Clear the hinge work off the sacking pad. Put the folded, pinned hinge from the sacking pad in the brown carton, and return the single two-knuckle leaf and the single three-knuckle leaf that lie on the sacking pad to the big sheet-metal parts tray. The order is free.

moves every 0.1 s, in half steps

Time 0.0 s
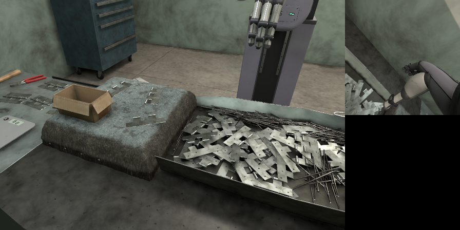C533 R547528370500600500461500408081t513490603i518589604m503590605r489590602e533458459

R502498501
Rm500499500
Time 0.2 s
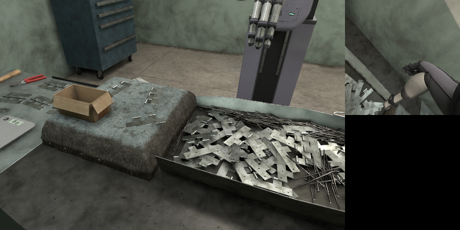C533 R547528370500600500461500408081t513490603i518589604m503590605r489590602e533458459

Ri498500500m500484499r500491501
Ri496500500m500463488r500464495
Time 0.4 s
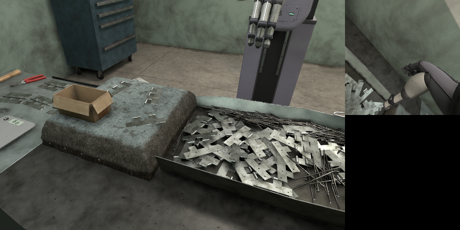C533 R547528370500600500461500408081t513490603i517589604m503579605r489583603e533458459

Ri496500500m501454468r502447472
R502500501m502466464r502458456
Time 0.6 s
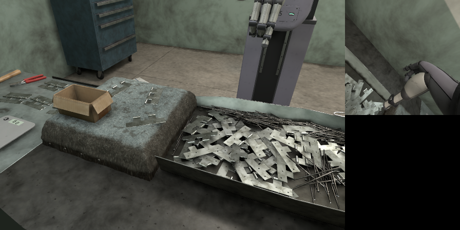C533 R547528370500600500461500408065t513490603i514589604m504544583r490542586e533458459

Rm501485474r502482465
Rr501497483
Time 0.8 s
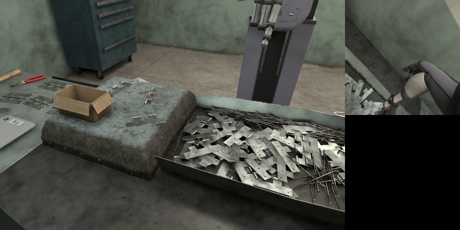C533 R547528370500600500461500408060t513489603i513588604m505537567r491533561e533458459

Rm500499494r500499494
Rt500501500i499499500r500500495
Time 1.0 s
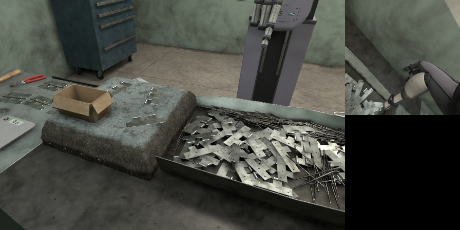C533 R547528370500600500461500408060t513490603i513588604m505536564r492533558e533458459

R490502510500508500500t500508501i499492499
R473506528500518500500t500511498i499488493
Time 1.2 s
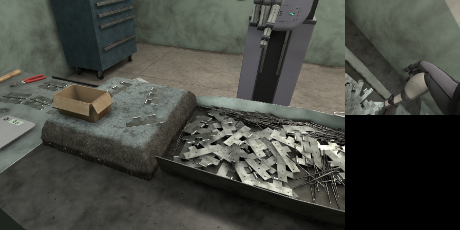C533 R546528370500600500459500409052t513495604i512581605m505536563r491533556e533458459

R449512549500530500500t500510496i500490491
R434518568500540500500t499505494i500497494
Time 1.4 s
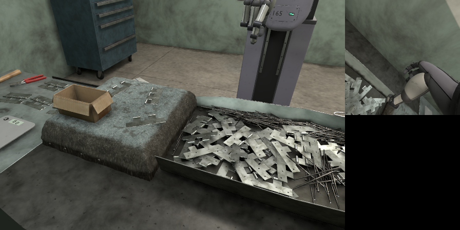C533 R542529374500600500452500412041t513502601i513574598m505536563r491533555e533456461

R421522579500546500500t499503494i500500497
R418524585500550500500t500503499i500497499m500500499e500478548
